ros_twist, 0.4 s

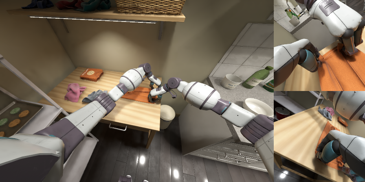R 652 -34 842, -1 1 -100, -1 100 1, 0, tips 23 51 150, 29 71 153, 6 72 153. L 786 -26 842, 0 0 -100, 0 100 0, 0, tips 23 -52 149, 30 -73 153, 6 -71 151. Base. Head 12 48. Camera 150 16 1507, 66 14 -74, 21 -98 0

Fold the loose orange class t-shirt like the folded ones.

right_twist: {linear: {x: 0.001, y: 0.008, z: -0.001}, angular: {x: 0.00, y: 0.00, z: 0.00}}
right_gripper: {position: 0.000}
right_thumb: {thumb_x: -0.001, thumb_y: 0.004, thumb_z: -0.003}
right_index: {index_x: 0.001, index_y: -0.006, index_z: -0.001}
right_middle: {middle_x: -0.001, middle_y: -0.003, middle_z: 0.000}
left_twist: {linear: {x: 0.000, y: 0.008, z: 0.001}, angular: {x: 0.00, y: 0.00, z: 0.00}}
left_gripper: {position: 0.000}
left_thumb: {thumb_x: 0.002, thumb_y: -0.006, thumb_z: -0.001}
left_index: {index_x: 0.001, index_y: 0.005, index_z: 0.001}
left_middle: {middle_x: -0.001, middle_y: 0.004, middle_z: 0.002}
cmd_vel: {linear: {x: 0.000, y: 0.000}, angular: {z: 0.000}}
head: {pan: 0.00, tilt: 0.00}
